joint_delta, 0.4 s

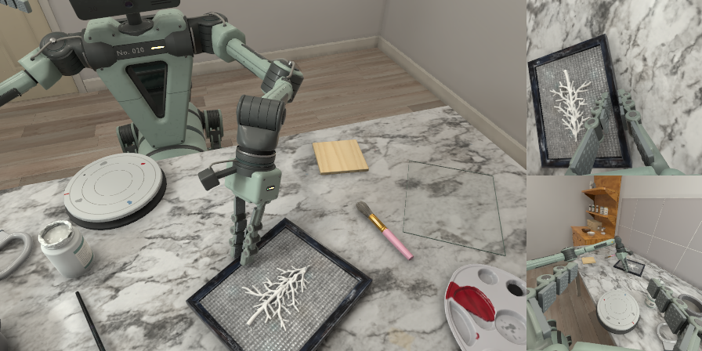R joints 60 57 13 126 -70 82 19, 397 -193 336, 56 81 -19, 81 -58 -10, 116. L joints 86 22 -57 53 -108 88 -35, 785 147 29, 33 -26 -91, -85 -51 -16, 14. Torso joints 143. Camera 1149 115 549, -71 15 -68, 25 97 -4

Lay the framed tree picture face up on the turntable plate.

R500500501500500500500500 L516496501491503511498486
